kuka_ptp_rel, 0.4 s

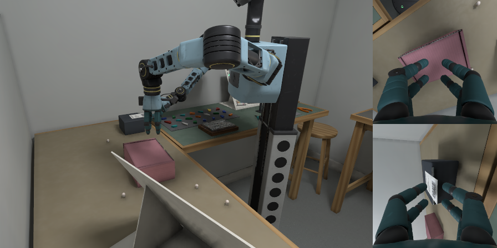R joints 59 72 -101 113 -46 -23 -61, 527 -215 83, 83 42 -37, -33 -17 -93, 28, tips 18 -22 131, 19 22 131, -19 22 131, -19 -22 131. L joints 118 50 -125 110 103 -73 -38, 452 216 171, 0 0 -100, 0 100 0, 24, tips 19 20 131, 19 -20 131, -19 -20 131, -19 20 131. Torso joints 711. Base. Camera 362 1050 521, -4 -93 -37, -100 3 1

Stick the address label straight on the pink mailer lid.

R: PTP_REL {A1 -0.11, A2 -1.03, A3 0.24, A4 -1.02, A5 0.25, A6 0.05, A7 -0.08}
R: GRIP(27.8)
L: PTP_REL {A1 0.04, A2 0.06, A3 0.00, A4 0.10, A5 -0.02, A6 -0.01, A7 0.04}
